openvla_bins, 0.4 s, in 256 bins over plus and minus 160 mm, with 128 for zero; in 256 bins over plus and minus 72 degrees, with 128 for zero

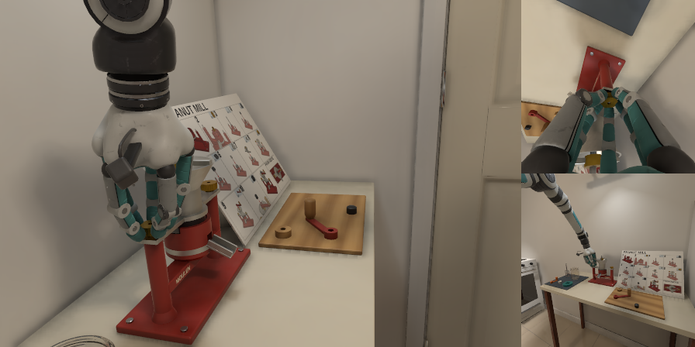R -134 56 454, -7 88 48, -66 -40 64, 23, tips 0 -15 149, 19 -3 152, 11 18 154, -11 18 155, -19 -2 153. Base. Camera 320, -6 -96 -27

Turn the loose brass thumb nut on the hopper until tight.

126 128 129 128 191 149 13 128 128 128 128 128 128 128 128 128 128 128 128 128 128 128 128 128 128
